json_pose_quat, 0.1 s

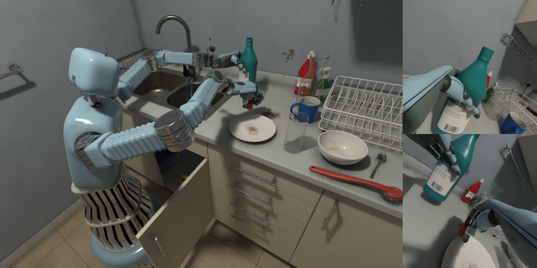R 759 28 946, 13 3 -99, 96 25 14, 32, tips 16 65 127, 25 114 127, 6 112 127, -11 108 122, -27 110 106. L 815 193 1042, 54 -74 -41, -83 -56 -8, 67, tips 16 -44 128, 24 -126 128, 6 -128 128, -12 -130 122, -27 -130 106. Camera 448 -744 1450, 8 77 -63, 98 -17 -8
{"right": {"position": [0.759, 0.028, 0.946], "rotation": [0.044, 0.609, 0.790, 0.052], "gripper": 0.032, "thumb": [0.016, 0.065, 0.127], "index": [0.025, 0.114, 0.127], "middle": [0.006, 0.112, 0.127], "ring": [-0.011, 0.108, 0.122], "little": [-0.027, 0.110, 0.106]}, "left": {"position": [0.815, 0.193, 1.042], "rotation": [0.225, 0.732, -0.414, 0.493], "gripper": 0.067, "thumb": [0.016, -0.044, 0.128], "index": [0.024, -0.126, 0.128], "middle": [0.006, -0.128, 0.128], "ring": [-0.012, -0.130, 0.122], "little": [-0.027, -0.130, 0.106]}}

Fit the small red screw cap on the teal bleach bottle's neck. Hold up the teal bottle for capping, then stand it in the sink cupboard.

{"right": {"position": [0.758, 0.028, 0.959], "rotation": [0.045, 0.606, 0.792, 0.056], "gripper": 0.029, "thumb": [0.016, 0.066, 0.127], "index": [0.025, 0.112, 0.127], "little": [-0.027, 0.111, 0.106]}, "left": {"position": [0.812, 0.192, 1.056], "rotation": [0.223, 0.732, -0.415, 0.493], "gripper": 0.052, "thumb": [0.016, -0.057, 0.128], "index": [0.024, -0.113, 0.127], "middle": [0.006, -0.120, 0.127], "ring": [-0.011, -0.127, 0.122], "little": [-0.026, -0.128, 0.106]}}
